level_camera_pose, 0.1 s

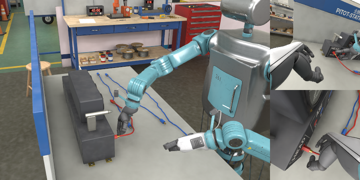R -49 651 876, -13 65 -75, -26 70 66, 20, tips 17 23 107, 17 72 108, 7 44 70. L 146 578 743, -45 57 68, 84 0 55, 24, tips 16 -19 106, 17 -74 107, 6 -44 74. Base. Camera 710, 1 44 90, 100 -2 0
R488663469487565425474570566020t500500500i500500500m500500500 L537644436455557568584500555024t500500500i500500500m500500500 B500500500

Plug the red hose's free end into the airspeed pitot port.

R491658473487565425469569565025t500496499i500502500m500500504 L544641439453557567582500557024i500500501m500500501
